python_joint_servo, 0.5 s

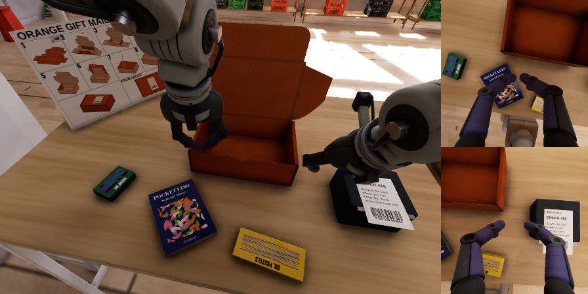R joints 137 16 -110 129 -70 1 -68, 400 -152 136, 50 -1 -87, -1 -100 0, 33, tips 0 -25 146, 0 25 146. L joints 141 4 -114 104 -64 26 -71, 407 99 159, 29 4 -96, 18 -98 1, 5, tips 0 17 146, 0 -4 147. Torso joints 413. Base. Head 9 44. Camera 111 12 446, 71 11 -69, 15 -99 0
right.servo_j([2.399, 0.272, -1.912, 2.255, -1.216, 0.025, -1.193])
right.gripper.move(0.033)
right.move_thumb(0.000, -0.025, 0.146)
right.move_index(0.000, 0.025, 0.146)
left.servo_j([2.469, 0.071, -1.993, 1.822, -1.112, 0.451, -1.239])
left.gripper.move(0.005)
left.move_thumb(0.000, 0.017, 0.146)
left.move_index(0.000, -0.004, 0.147)
torso.move(0.413)
base.move(0.000, 0.000, 0.000)
head.move(0.151, 0.765)

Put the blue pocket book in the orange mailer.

right.gripper.move(0.034)
right.move_thumb(0.000, -0.026, 0.146)
left.servo_j([2.441, 0.053, -1.958, 1.987, -1.149, 0.340, -0.949])
left.gripper.move(0.069)
left.move_thumb(0.000, 0.048, 0.146)
left.move_index(0.000, -0.048, 0.147)
